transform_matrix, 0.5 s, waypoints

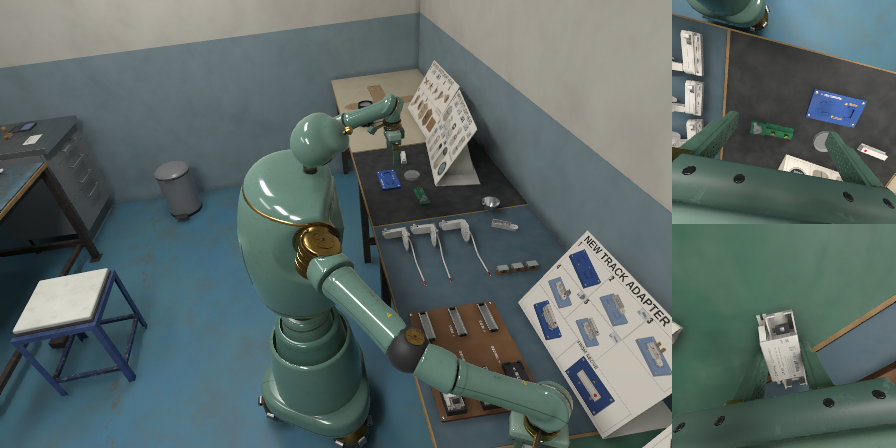R 502 -624 17, 0 0 -100, -91 41 0, 39. L 422 439 214, 0 0 -100, 0 100 0, 110. Base. Camera 117 -1010 1055, 3 79 -62, 99 -11 -10
right matrix: -0.413 -0.911 0.002 0.502 -0.911 0.413 0.004 -0.624 -0.005 0.000 -1.000 0.017; gripper: 0.039
left matrix: -1.000 0.001 -0.001 0.422 0.001 1.000 -0.005 0.439 0.001 -0.005 -1.000 0.214; gripper: 0.110
base: 0.000 0.000 0.000

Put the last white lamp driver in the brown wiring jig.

right matrix: -0.150 -0.989 -0.005 0.506 -0.989 0.150 0.004 -0.610 -0.003 0.005 -1.000 0.074; gripper: 0.020
